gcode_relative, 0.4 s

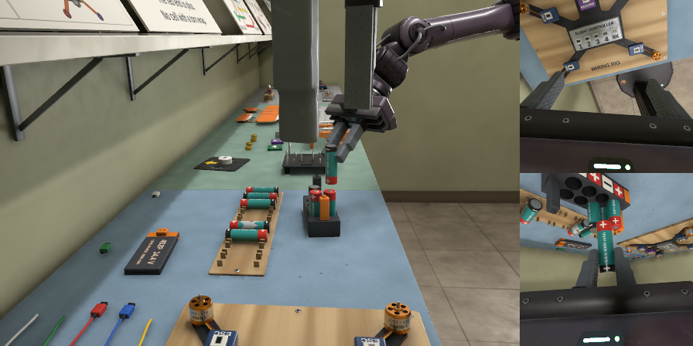R 525 -73 131, 24 72 -65, -94 33 1, 20. L 378 388 289, 0 0 -100, 0 -100 0, 110. Base. Camera 286 672 333, 44 -85 -29, -89 -45 -4

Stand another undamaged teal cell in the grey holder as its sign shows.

T1 G91 G1 X2.0 Y7.9 Z-40.1 A0.4 B-0.1 C0.1 S12.0
T2 G91 G1 X0.1 Y0.3 Z-0.1
